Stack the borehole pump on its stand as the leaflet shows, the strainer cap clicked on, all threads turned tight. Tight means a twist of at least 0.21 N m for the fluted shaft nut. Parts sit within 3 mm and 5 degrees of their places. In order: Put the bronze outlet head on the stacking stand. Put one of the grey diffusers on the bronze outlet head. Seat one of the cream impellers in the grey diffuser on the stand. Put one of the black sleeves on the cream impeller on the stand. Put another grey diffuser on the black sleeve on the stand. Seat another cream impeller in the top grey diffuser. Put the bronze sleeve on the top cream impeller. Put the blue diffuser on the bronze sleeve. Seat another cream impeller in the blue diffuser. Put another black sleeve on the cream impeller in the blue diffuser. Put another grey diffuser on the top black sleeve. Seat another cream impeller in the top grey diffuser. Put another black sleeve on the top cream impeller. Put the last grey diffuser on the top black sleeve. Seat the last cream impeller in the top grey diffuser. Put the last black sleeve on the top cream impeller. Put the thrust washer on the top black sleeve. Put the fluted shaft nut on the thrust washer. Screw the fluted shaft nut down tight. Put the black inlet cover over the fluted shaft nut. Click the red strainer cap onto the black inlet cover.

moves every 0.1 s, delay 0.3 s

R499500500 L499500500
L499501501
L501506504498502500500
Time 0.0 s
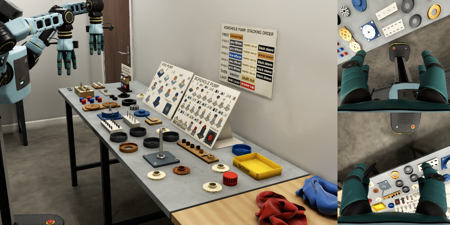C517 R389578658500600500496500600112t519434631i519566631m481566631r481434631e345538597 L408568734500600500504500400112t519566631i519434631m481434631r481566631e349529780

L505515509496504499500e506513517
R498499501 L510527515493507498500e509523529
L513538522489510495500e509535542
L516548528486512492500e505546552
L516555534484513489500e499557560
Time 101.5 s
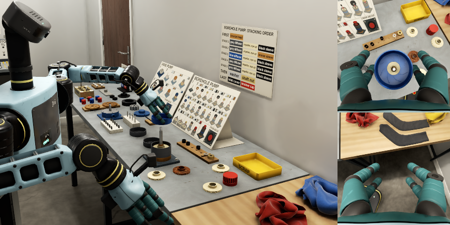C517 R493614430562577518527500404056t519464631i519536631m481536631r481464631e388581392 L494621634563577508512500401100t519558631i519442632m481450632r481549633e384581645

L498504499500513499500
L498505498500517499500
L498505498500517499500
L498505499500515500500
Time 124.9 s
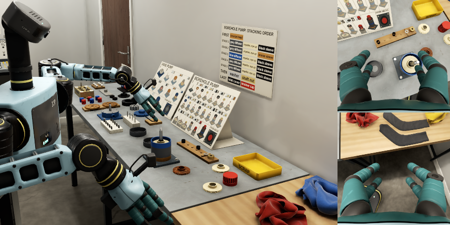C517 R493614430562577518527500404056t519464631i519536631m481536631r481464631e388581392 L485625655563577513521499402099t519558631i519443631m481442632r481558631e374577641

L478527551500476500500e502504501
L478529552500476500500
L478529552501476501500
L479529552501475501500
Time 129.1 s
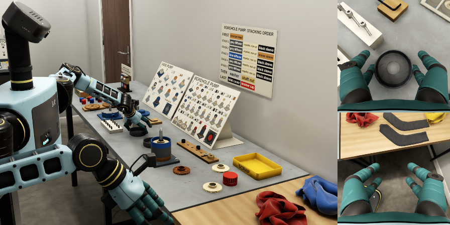C517 R493614431562577518527500404056t519464631i519536631m481536631r481464631e388581392 L461664715525577559592500461099t519558631i519443631m481450633r481549633e391583646

L518460453500504500500e479497495
L522462445500505500500e485499496
L523464441500506500500
L523465439500506500500
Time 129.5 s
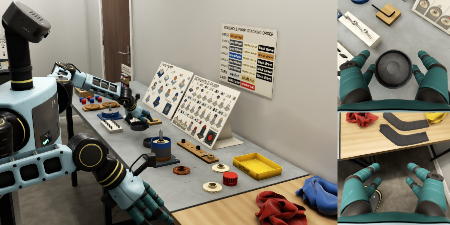C517 R493614431562577518527500404056t519464631i519536631m481536631r481464631e388581392 L465651704527577558591500458099t519558631i519442631m481450633r481549633e385581645

L524465438500506500500
L524466438500506500500
L524466438500506500500e508503503
L524467438500506500500
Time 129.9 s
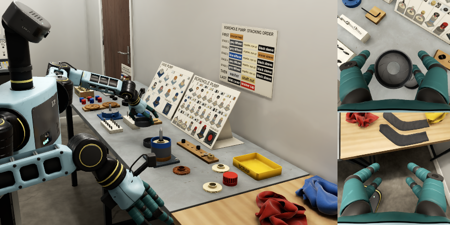C517 R493614431562577518527500404056t519464631i519536631m481536631r481464631e388581392 L472641688530577557588500453099t519558631i519442631m481450633r481549633e382580644

L524468438500506500500
L524469437499506500500
L524471436499506500500
L525477435499506500500
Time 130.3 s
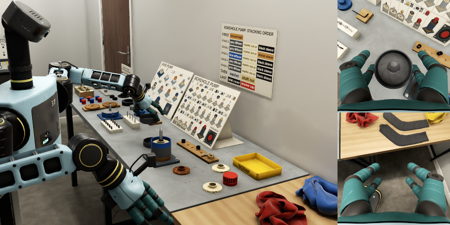C517 R493614430562577518527500404056t519464631i519536631m481536631r481464631e388580392 L479630668533576555585501447099t519558631i519442631m481450633r481549633e385581645

L525485436500506500500
L522495443500506500500
L517502454
L510504470
